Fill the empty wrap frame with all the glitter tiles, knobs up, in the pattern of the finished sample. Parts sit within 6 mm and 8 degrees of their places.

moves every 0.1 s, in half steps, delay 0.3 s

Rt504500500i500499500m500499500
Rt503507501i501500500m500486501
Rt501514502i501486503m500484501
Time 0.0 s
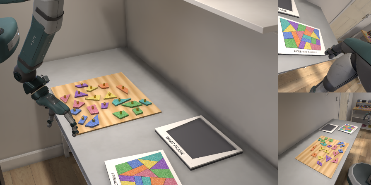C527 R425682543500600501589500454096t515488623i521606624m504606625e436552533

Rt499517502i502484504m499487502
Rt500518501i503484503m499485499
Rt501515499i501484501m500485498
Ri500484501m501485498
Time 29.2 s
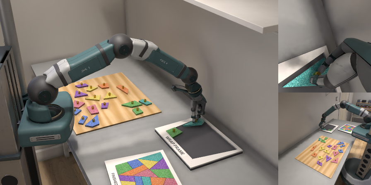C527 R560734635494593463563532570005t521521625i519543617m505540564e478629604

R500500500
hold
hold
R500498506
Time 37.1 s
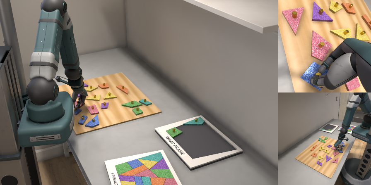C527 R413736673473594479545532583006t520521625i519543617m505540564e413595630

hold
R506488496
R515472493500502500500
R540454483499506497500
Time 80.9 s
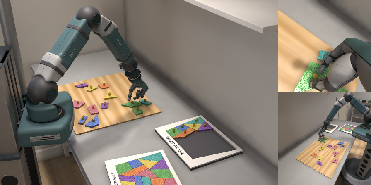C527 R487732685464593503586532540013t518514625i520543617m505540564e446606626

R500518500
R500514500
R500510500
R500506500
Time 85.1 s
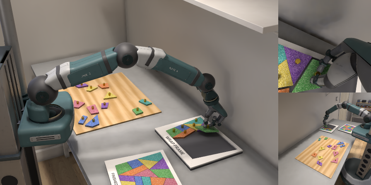C527 R572730610467594500594533508005t520521626i522543618m505540564e483633590

hold
R501504498500498500500i499499499
R503510497t501505499
R503514497t502505499
R501514498t501504500i500498499
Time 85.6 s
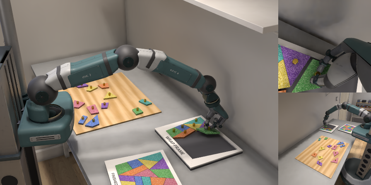C527 R573732610467594500594533508005t520521626i522543618m505540564e484635590

R499512497
R501510498
R503504503
R505498510
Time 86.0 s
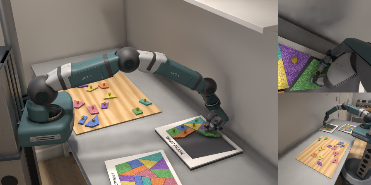C527 R573735609467594500594533509005t521522626i522544618m505540564e485638590

R504498512
R503500510
R505502504
R506502502
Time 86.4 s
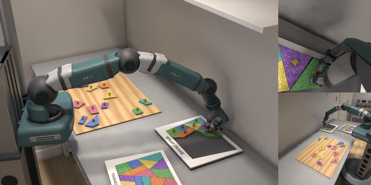C527 R574735611467594500594533509005t521522626i522544618m505540564e485639590

hold
hold
Rt500504500
hold
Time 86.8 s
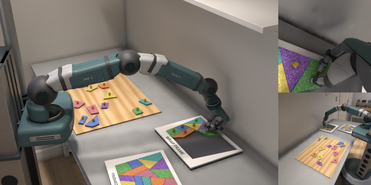C527 R575735611467594500594533509006t521521626i522543618m505540564e485641591

Rt499497500i500499500
Rt500496500
Rt500495500
Rt501495500
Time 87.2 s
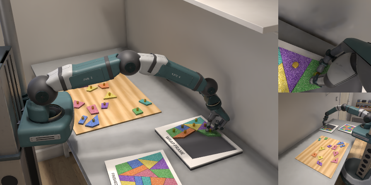C527 R575736611467594500594533509006t520520626i522543618m505540564e485641591

Rt500496500
hold
Rt499498500
Rt499499500
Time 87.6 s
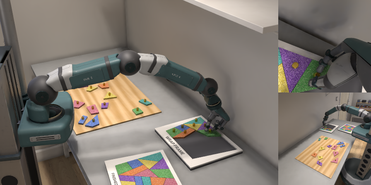C527 R575736611467594500594533509013t520514626i522542618m505540564e485641591

hold
Rt499499500
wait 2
R502500501t499500499
R504498500
R504490500t499501499
R500478500
R489468507500498500500t500501500
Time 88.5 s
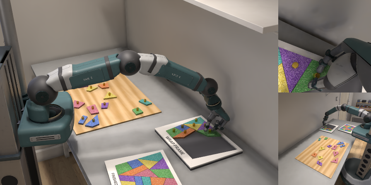C527 R575736612467594500594533509014t519512626i522542618m505540564e485641591

R474468514500496500500
R449478528500492500500t500501500
R425490542500490500500
R401498555500486500500
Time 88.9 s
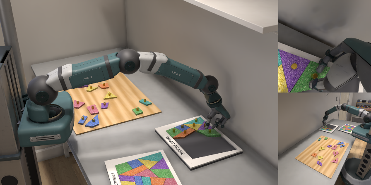C527 R574731612467594500594533510013t518513625i522542618m505540564e484635591

R389500563500482500500
R384500566500480500500
R381500567499480502500
R381500567499478502500
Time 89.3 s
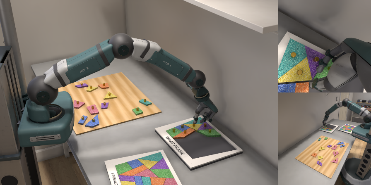C527 R560729620468595497593532516012t518514625i522542618m505540564e478623595

R383500568499476502500
R383500568499476502500
R382500569499476502500
R381500569499474502500
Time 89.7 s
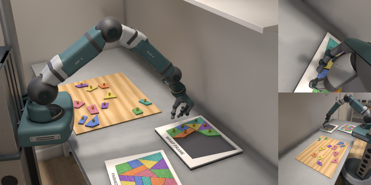C527 R536729633469595492590532530012t518514625i522542618m505540564e467609601

R381500569500472500500
R380500571500470500500
R380500571499468502500
R380500571499468502500
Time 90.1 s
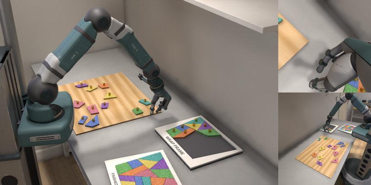C527 R512729646471595486583532546012t518514625i522542618m505540564e457602608

R377500572500466500500
R377500572500466500500
R377500572500466500500
R375500571499466502500
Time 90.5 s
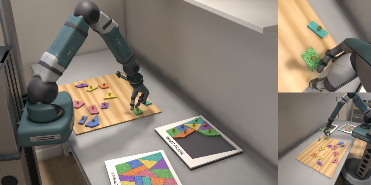C527 R487729660475595479571532563012t518514625i522542618m505540564e446597615

R373500572500464500500
R373500572500464500500
R374500570500464500500
R374500569500464500500
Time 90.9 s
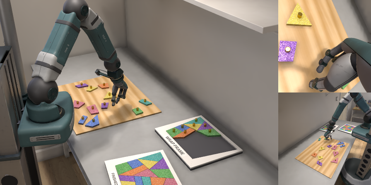C527 R463729673482595473553532579012t518514625i522542618m505540564e434596623

R372500568500466500500
R372500568500466500500
R372500568500468500500
R372500568500470500500
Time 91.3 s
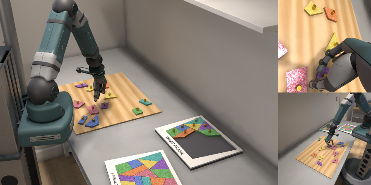C527 R438729687490595469530532590012t518514625i522542618m505540564e422596630

R376500565500472500500
R390506555500474500500
R411510544502480501500
R443512528502488501500
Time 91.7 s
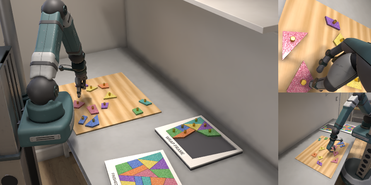C527 R412729700498594467508533594012t518514625i522542618m505540564e410600636

R468514516502494501500
R487510506
hold
hold
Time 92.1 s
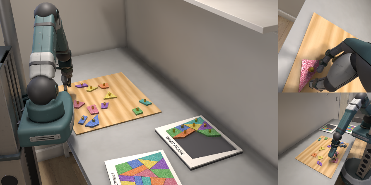C527 R395731710503594467494533594012t518514625i522542618m505540564e401605641

hold
R497504501
R497510501
R497516501
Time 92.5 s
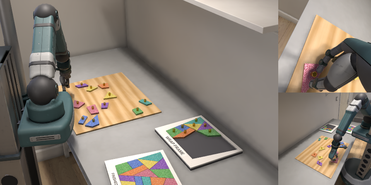C527 R393732710503595468493532594012t518514625i522542618m505540564e400606642

R500518500
R501516498
R501510498
R500504500
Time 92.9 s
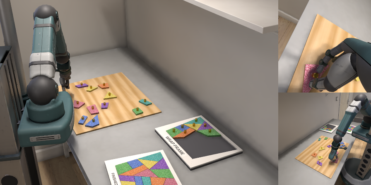C527 R393734711503595468493532594012t518514625i522542618m505540564e400608643

hold
R500500500
hold
Rt501509500
Rt501508500
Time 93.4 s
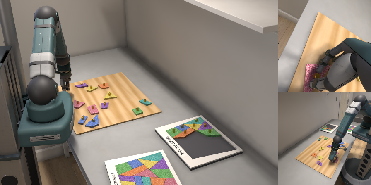C527 R393736711503595468493532594012t518514625i522542618m505540564e400609644

Rt501508500
Rt501509499i500501500
Rt500510499
Rt501511498
Rt502510498i499498499
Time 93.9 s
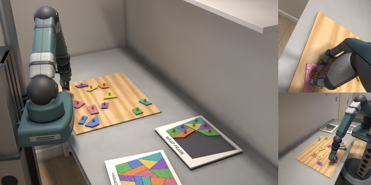C527 R393736711503595468493532594006t519520626i522543618m505540564e400609644

Rt502510498i498496498
Ri499496498
hold
hold
R506488496500502500500
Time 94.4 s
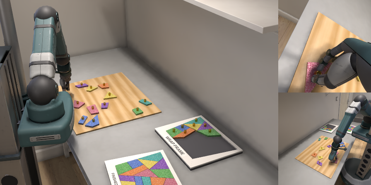C527 R393736711503595468493532594004t519524625i522545619m505540564e400609644

R517474489500504500500
R541456477500508500500
R566448460500514500500
R593460445500520500500
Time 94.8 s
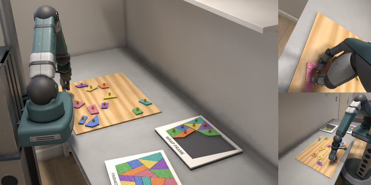C527 R393735710502595468494532594003t520525625i523545619m505540564e400608644

R611480432498526499500
R621494428498528499500
R623500426498530499500
R625500427500532500500
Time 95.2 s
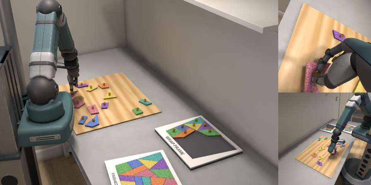C527 R408726701499595468505532595003t520525625i523546619m505540564e406599636

R626500425500534500500
R627500423498534499500
R627500423498534499500
R629500422498536499500
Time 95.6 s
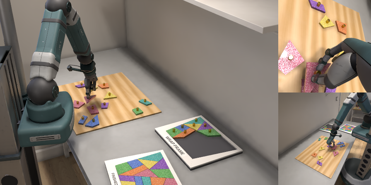C527 R432726686491595469526532591003t520525625i523546619m505540564e417594628

R630500420500536500500
R628500420500536500500
R626500419500536500500
R626502419500536500500
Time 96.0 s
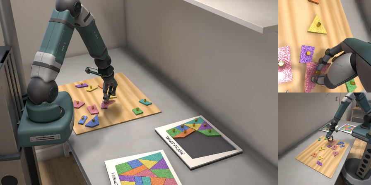C527 R457726671484595472548533581003t520525625i523546619m505540564e429592621

R627502417500534500500
R626500419501532498500
R626500419501532498500
R624500418500530500500
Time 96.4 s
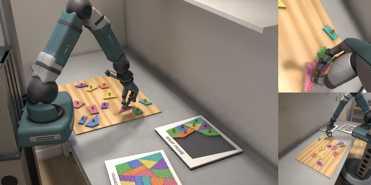C527 R482726655477594477568533566003t520525625i523546619m505540564e440593613

R622500417498528499500
R622500417500526500500
R622500419501526498500
R622502419501524498500
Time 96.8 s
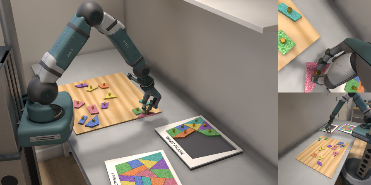C527 R506726640472594483581533549003t520525625i523546619m505540564e452596605

R620502419500522500500
R619502421500520500500
R614504423501518498500
R600516433501516498500
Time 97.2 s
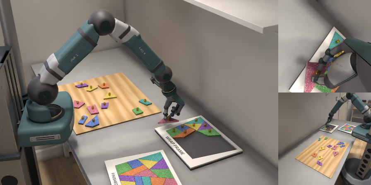C527 R534726622469594488589533531003t520525625i523546619m505540564e466605596

R580528445501512498500
R554532464501508498500
R528526481
R509514493
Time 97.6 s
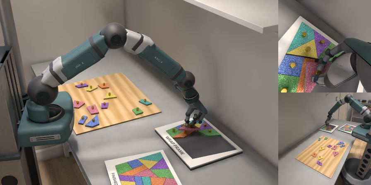C527 R553728610468594492592533521003t520525625i523546619m505540564e474614591

hold
hold
R500500500500500500500
Rt500503500i499498499
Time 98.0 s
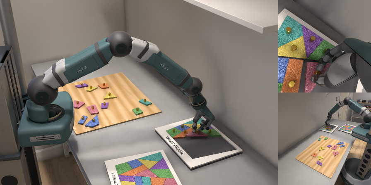C527 R558732606468595492593533519003t520525625i523546619m505540564e478621589

R501504498502506501500t501501500i499499500
R500510496502510501500t502502500
R500512496502508501500i499498499
R501510498
R500508500t500503500
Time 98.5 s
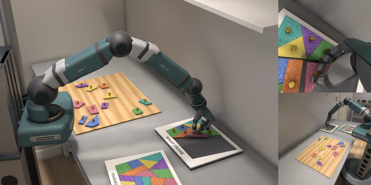C527 R558733606468595494593533517005t520524625i523546620m505540564e479621589

R499506502
R499502508
R500498513
R497498514500500500500
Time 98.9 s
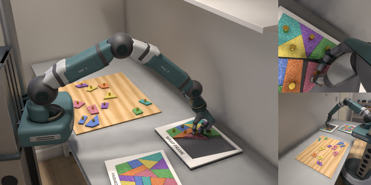C527 R558735606468594495593533515005t521523626i523546619m505540564e479623589

R498500510
R504502508
R507502505
R506502502
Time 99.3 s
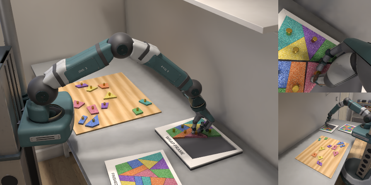C527 R558735608468595496593533515004t520524626i523546619m505540564e479623589

hold
hold
hold
Rt499497500i499498499
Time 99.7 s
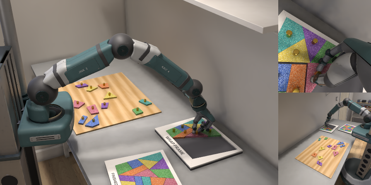C527 R559735609467594496593533515004t520523626i523545619m505540564e480624590

Rt501496500
Rt501495500
R500500500500500500500t501495500i499498499
Rt500496500
Rt499497500
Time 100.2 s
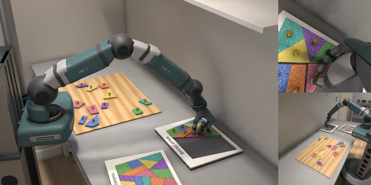C527 R559736609468595496593533515007t520520626i522544618m505540564e480624590

Rt499497500
Rt498498500
Rt498498500i500501500
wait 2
Rt499499499
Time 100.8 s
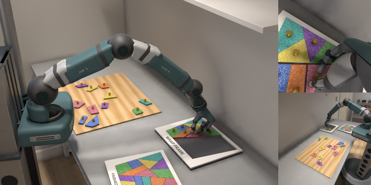C527 R559736609468595496593533515012t519514626i522543618m505540564e480624590

hold
R503500499
R504498500t500501500
R503488499
R499478502
R490470509
R477470521500498500500
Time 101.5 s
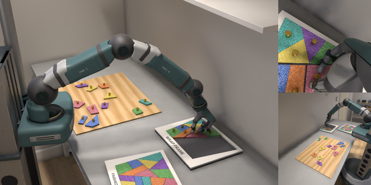C527 R559735609468594496593533515013t518513625i522543618m505540564e480624590

R454478543500494500500
R432490562502492501500
R414498581502488501500
R404500592502486501500
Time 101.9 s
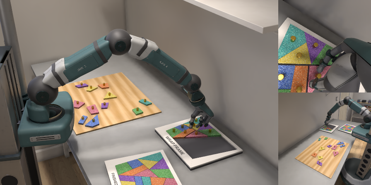C527 R556730612468595496593532516013t518514625i522543618m505540564e477620591

R398500597502484501500
R397500598504484501500
R397500598504484501500
R397500598504482501500
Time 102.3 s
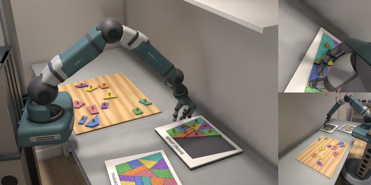C527 R538729629468595494591532525013t518514625i522543618m505540564e470611598

R398500601504480501500
R396500602504480501500
R397500600503480503500
R397500600503480503500
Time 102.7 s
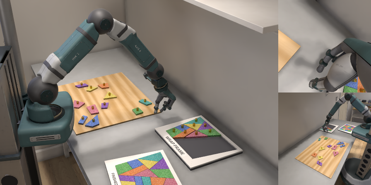C527 R517729648469595492587531537013t518514625i522543618m505540564e460605607

R397500600503478503500
R395500600504478501500
R395500600504478501500
R394498601503478503500
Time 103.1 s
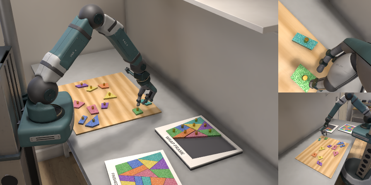C527 R496729669469595489580532551013t518514625i522543618m505540564e451602617

R394498601501480503500
R392500601503480503500
R393502599504480501500
R394500597503482503500
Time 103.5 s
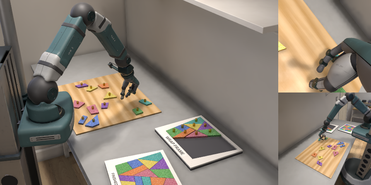C527 R472729691470594485569532565013t518514625i522543618m505540564e439603629

R394500597501482503500
R393500599503484503500
R394500597503484503500
R394500597503486503500
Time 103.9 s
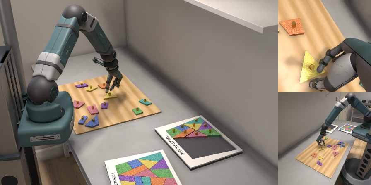C527 R453729709471594483560532573013t518514625i522543618m505540564e431607637

R396500596503486503500
R399500593503488503500
R411504580501490503500
R428510563501492503500
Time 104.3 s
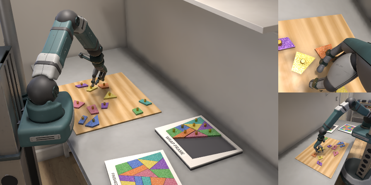C527 R431729729471594481551532580013t518514625i522543618m505540564e421614646

R453514540
R475512521
R491506507502500501500
R497502501
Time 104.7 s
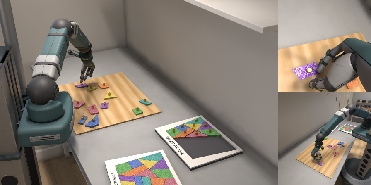C527 R414731745471593479544533583013t518514625i522543618m505540564e412626654

R500500500
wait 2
R500506500
R499512502
R499518502
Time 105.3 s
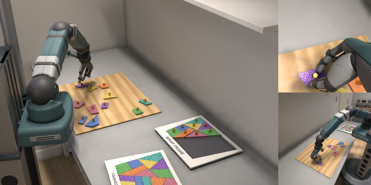C527 R412732746471593479544533584013t518514625i522543618m505540564e411629655

R500518500
R501516498
R501510498
hold
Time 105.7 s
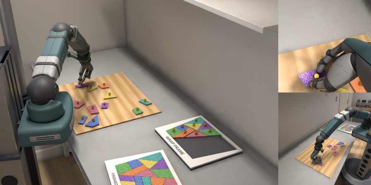C527 R412735747471593479544532584013t518514625i522543618m505540564e411631656

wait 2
R500500500t501508500i499498498
hold
Rt501508499i499498498
Rt500508499i499497498
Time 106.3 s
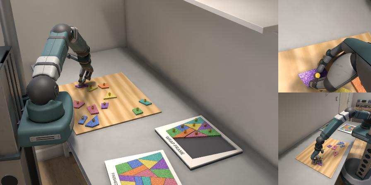C527 R412737746471593479544532584013t518514625i522543618m505540564e411632656

Rt500509499i499496497
Rt501508499
Rt502507499
hold
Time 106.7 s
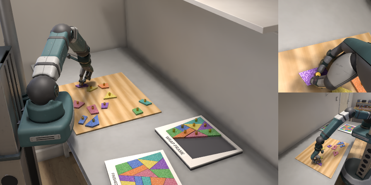C527 R412737746471593479544532584006t519521625i520542616m505540564e411632656

hold
R504486495
R512470485
R530450464501500498500
